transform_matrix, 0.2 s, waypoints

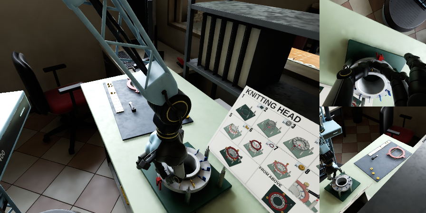R 607 -147 96, 1 0 -100, -50 86 0, 0, tips 0 -10 175, 30 95 176, 0 9 177, -30 94 176. Base. Camera 476 -516 632, 23 79 -57, 96 -28 0
matrix: -0.863 -0.504 0.007 0.607 -0.504 0.864 0.001 -0.147 -0.006 -0.003 -1.000 0.096; gripper: 0.000; thumb: 0.000 -0.010 0.175; index: 0.030 0.095 0.176; middle: 0.000 0.009 0.177; ring: -0.030 0.094 0.176
base: 0.000 0.000 0.000

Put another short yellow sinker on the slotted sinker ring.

matrix: -0.863 -0.504 0.006 0.608 -0.504 0.863 0.001 -0.147 -0.006 -0.003 -1.000 0.091; thumb: 0.000 -0.001 0.170; middle: 0.000 -0.007 0.169; ring: -0.030 0.095 0.176
